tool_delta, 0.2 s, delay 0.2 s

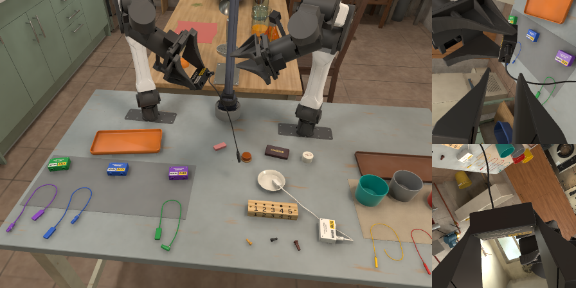R -50 432 713, 84 47 -26, 43 -30 85, 59. L 53 373 707, -89 46 7, 46 88 6, 32. Camera 755, 0 69 73, 100 0 0

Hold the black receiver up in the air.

R500503502499500500490 L501499503499501500500
